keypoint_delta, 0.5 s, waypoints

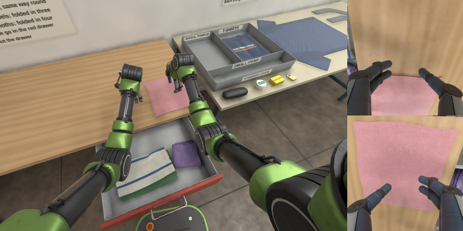R -1 664 667, -3 100 8, 51 9 -86, 57, tips 0 -38 145, 12 36 147, -12 36 147. L -198 663 594, -3 100 8, -37 -9 92, 56, tips 0 37 146, 12 -36 147, -12 -36 146. Base. Head -10 55. Camera 1552, 0 82 57, 100 0 0

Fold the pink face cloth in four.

R501501501502500495497499503t500500500i500500500m500500500 L501500501498500503501501495t500500500i500500500m500500500 B522402504 E500501
